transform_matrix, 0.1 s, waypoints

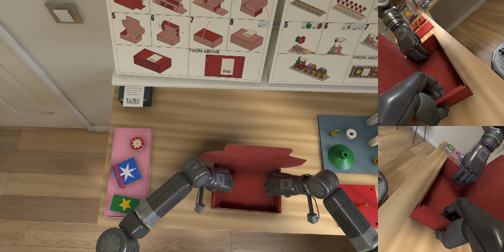R 561 -76 27, 1 -9 -100, 1 100 -9, 5, tips 14 36 123, 20 55 124, 4 56 124, -12 58 122, -28 57 109. L 542 138 39, -2 13 -99, -13 98 13, 20, tips 16 -30 123, 21 -63 124, 5 -66 124, -13 -66 122, -27 -66 109. Base. Camera 369 202 1163, 33 6 -94, 16 -99 -1
right matrix: -1.000 0.007 0.007 0.561 0.007 0.996 -0.089 -0.076 -0.007 -0.089 -0.996 0.027; gripper: 0.005; thumb: 0.014 0.036 0.123; index: 0.020 0.055 0.124; middle: 0.004 0.056 0.124; ring: -0.012 0.058 0.122; little: -0.028 0.057 0.109
left matrix: -0.991 -0.131 -0.017 0.542 -0.132 0.983 0.131 0.138 0.000 0.132 -0.991 0.039; gripper: 0.020; thumb: 0.016 -0.030 0.123; index: 0.021 -0.063 0.124; middle: 0.005 -0.066 0.124; ring: -0.013 -0.066 0.122; little: -0.027 -0.066 0.109
base: 0.000 0.000 0.000

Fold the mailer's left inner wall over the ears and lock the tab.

right matrix: -1.000 0.010 0.001 0.559 0.009 0.996 -0.086 -0.076 -0.002 -0.086 -0.996 0.021; gripper: 0.000; thumb: 0.016 0.055 0.116; index: 0.020 0.048 0.121; middle: 0.004 0.053 0.122; ring: -0.012 0.057 0.122; little: -0.028 0.055 0.109
left matrix: -0.991 -0.130 -0.016 0.541 -0.131 0.989 0.067 0.144 0.007 0.068 -0.998 0.031; gripper: 0.002; thumb: 0.019 -0.063 0.108; index: 0.020 -0.046 0.118; middle: 0.005 -0.061 0.122; ring: -0.012 -0.060 0.120
